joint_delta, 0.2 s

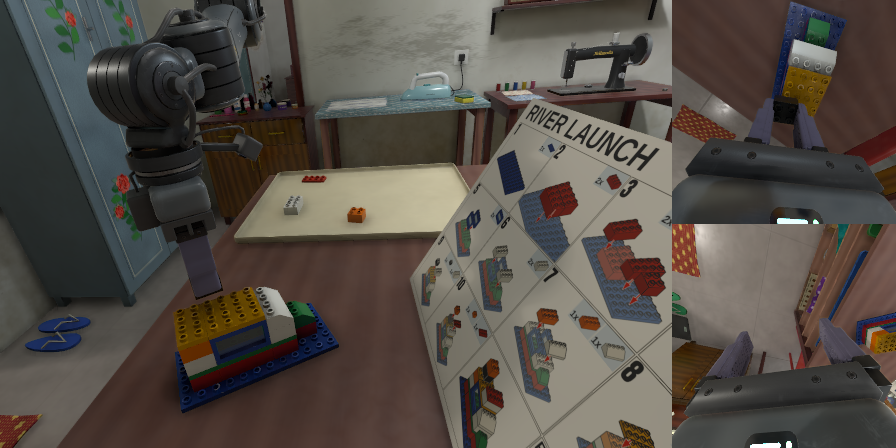R joints -22 5 -16 119 -15 -97 31, 280 -146 212, 0 0 -100, 0 100 0, 94. L joints 3 3 -15 82 -31 -83 -36, 410 132 119, -1 1 -100, 99 14 -1, 30. Torso joints 663. Base. Camera 809 172 351, -85 28 -45, 35 93 -9

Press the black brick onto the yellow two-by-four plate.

R500499501500500500499500 L548490471443509514496489 B500500500
